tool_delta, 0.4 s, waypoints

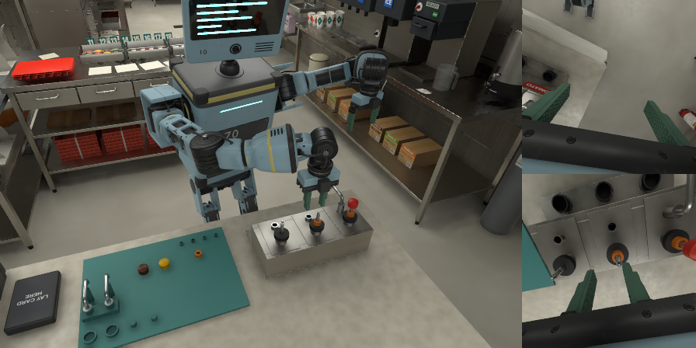R 171 682 762, 0 100 0, 94 0 34, 39. L 385 610 1130, 0 100 0, 84 0 54, 110. Base. Camera 906, 1 60 80, 100 -2 0

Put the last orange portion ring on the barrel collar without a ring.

R539367525500500500500 L500499500500500500500 B500500500
